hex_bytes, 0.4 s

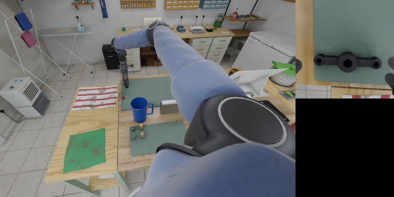R -209 745 966, 1 100 1, 13 1 -99, 141, tips 0 -83 176, 15 81 178, -15 81 178. Base. Head -47 46. Camera 808, 0 72 69, 100 0 0

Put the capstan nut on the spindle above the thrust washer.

7E882E9A97FC8017E6125800800800800800800800800800800800800800800
